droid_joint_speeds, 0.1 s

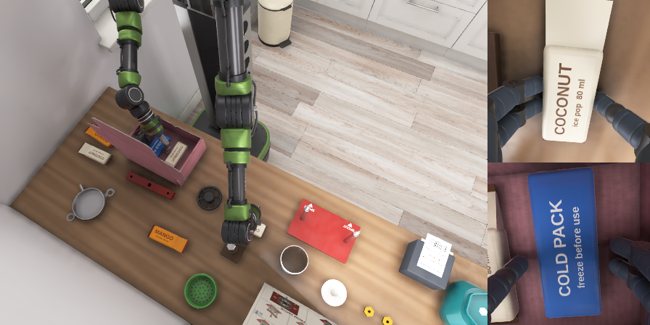R joints -31 -18 92 39 -48 95, 340 -27 826, 24 1 -97, 1 -100 0, 79, tips 0 -49 145, 12 48 147, -12 48 147. L joints 29 23 43 -16 -103 -23, 433 451 817, 0 0 -100, -100 -7 0, 44, tips 0 30 145, 12 -30 146, -12 -30 147. Torso joints 799. Base. Camera 624 599 1965, -31 -23 -92, -49 87 -5

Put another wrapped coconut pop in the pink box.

[-0.01, -0.03, 0.11, -0.04, -0.05, 0.07, 0.36, 0.000, 0.000, 0.000, 0.000, 0.000, 0.000, 0.000, 0.000, 0.000, 0.00, -0.09, 0.24, -0.01, -0.15, -0.05, 0.78, 0.000, 0.000, 0.000, 0.000, 0.000, 0.000, 0.000, 0.000, 0.000, 0.000, 0.000, 0.000, 0.00]
